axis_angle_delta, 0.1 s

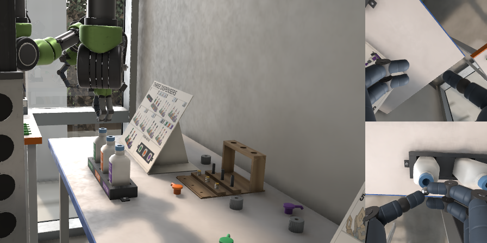R 302 104 168, 0 0 -100, -24 -97 0, 2, tips 0 -11 129, 12 10 131, -12 7 130. L 367 386 242, 0 0 -100, -34 94 0, 45, tips 0 32 130, 12 -31 131, -12 -31 131. Base. Camera -479 -1051 464, 69 69 -20, 71 -70 5

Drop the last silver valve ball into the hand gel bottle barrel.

right position: 0.1 0.0 -1.4; rotation: 0.78 -0.63 -0.02 0.1; gripper: 0.0; thumb: 0.0 0.2 -0.1; index: 0.0 -0.3 -0.2; middle: 0.0 0.1 0.0
left position: 0.0 0.0 0.0; gripper: 4.5; thumb: 0.0 0.0 0.0; index: 0.0 0.0 -0.1; middle: 0.0 0.0 -0.1
base: 0.0 0.0 0.0
